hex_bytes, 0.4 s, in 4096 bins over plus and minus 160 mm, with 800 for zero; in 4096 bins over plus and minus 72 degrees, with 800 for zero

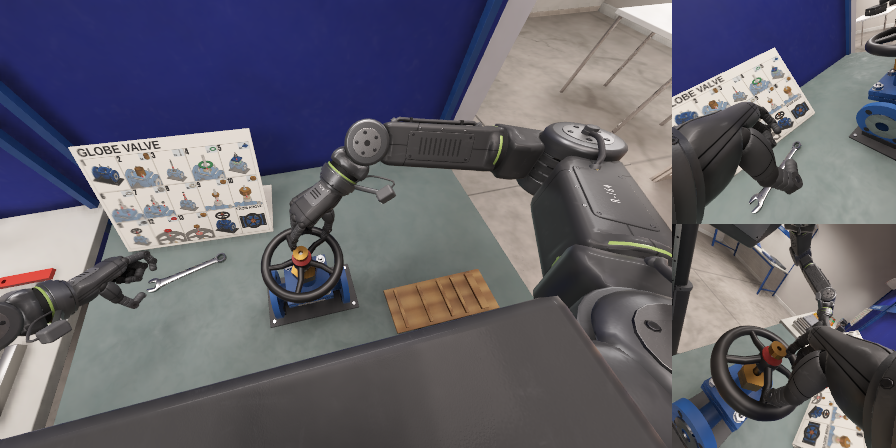R -47 415 222, -12 97 -19, -82 -21 -53, 34, tips 12 9 105, 12 74 105, 5 36 63, -9 34 56, -18 33 50. L -363 478 160, 39 92 9, -11 14 -98, 25, tips 13 -13 90, 13 -66 91, 6 -36 62, -8 -33 56, -18 -33 50. Base. Head -13 58. Camera 668, 0 85 53, 100 0 0

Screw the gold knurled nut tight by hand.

8947947FC800800800A2A8008008008037DD7F98008008008008008008008008007FB7FD801800800800AEA800800800800800800800800800800800800800800800800800800800800
